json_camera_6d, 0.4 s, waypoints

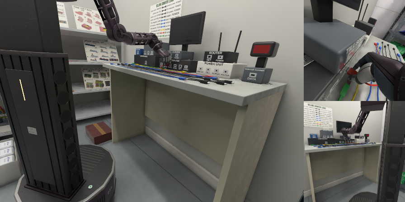R 110 -259 973, 24 81 54, 68 26 -69, 5, tips 12 29 105, 12 56 106, 6 37 53, -9 36 47, -18 35 43. Base. Camera 939, 6 -95 -31
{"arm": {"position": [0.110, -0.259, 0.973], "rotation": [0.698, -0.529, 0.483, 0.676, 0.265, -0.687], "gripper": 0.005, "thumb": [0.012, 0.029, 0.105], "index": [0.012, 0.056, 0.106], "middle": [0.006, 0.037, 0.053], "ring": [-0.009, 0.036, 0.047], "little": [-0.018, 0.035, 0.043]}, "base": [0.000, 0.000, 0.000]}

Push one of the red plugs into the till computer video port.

{"arm": {"position": [0.113, -0.259, 0.975], "rotation": [0.694, -0.533, 0.484, 0.680, 0.264, -0.684], "gripper": 0.000, "thumb": [0.017, 0.051, 0.096], "index": [0.016, 0.035, 0.099], "middle": [0.006, 0.037, 0.053], "ring": [-0.009, 0.036, 0.047], "little": [-0.018, 0.035, 0.043]}, "base": [0.000, 0.000, 0.000]}
